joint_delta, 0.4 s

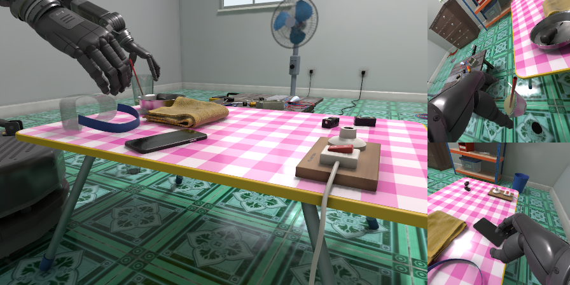R joints -7 38 6 131 6 -54 83, 447 -332 448, 33 33 -88, 71 -70 0, 36, tips 15 21 125, 21 73 126, 3 72 126, -12 73 121, -28 74 109. L joints 62 68 -69 113 30 -38 46, 524 284 412, 0 0 -100, -95 31 0, 91, tips 15 9 124, 21 -100 126, 4 -94 126, -12 -96 122, -28 -96 106. Torso joints 18. Camera 479 -911 492, 25 92 -28, 96 -27 -1

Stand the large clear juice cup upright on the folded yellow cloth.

R500500500500500500500499t500500500i500500500m500500500r500499501l500500500 L565550534592607417464485t500486503i500506502m500506500r500500500
